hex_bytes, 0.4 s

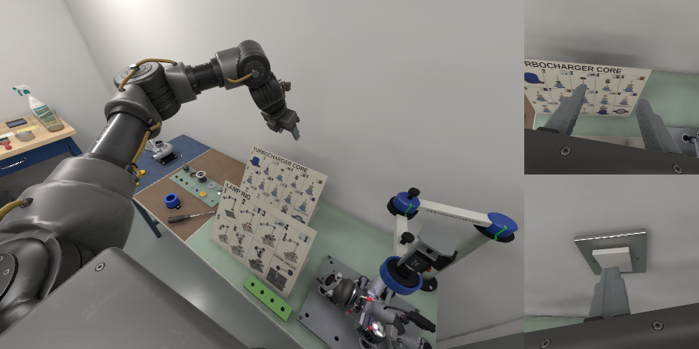R 836 436 290, 38 50 78, 90 1 -44, 0. L 93 341 605, 40 82 41, 72 0 -70, 62. Base. Camera 826, 0 67 75, 100 0 0

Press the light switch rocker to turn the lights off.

84681786C800800800FF5800800800800800800702800800800
